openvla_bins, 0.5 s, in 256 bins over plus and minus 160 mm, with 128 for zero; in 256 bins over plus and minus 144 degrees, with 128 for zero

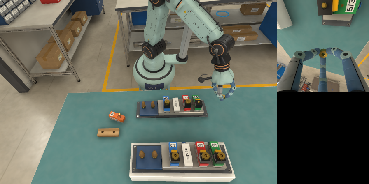R 401 19 765, 29 80 52, 54 -59 60, 19, tips 0 -17 147, 16 9 146, -16 9 147. Base. Camera 758, -8 -65 -76

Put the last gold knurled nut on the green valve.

63 124 124 136 108 122 8 128 128 128 128 128 128 128 128 128 128 128 128
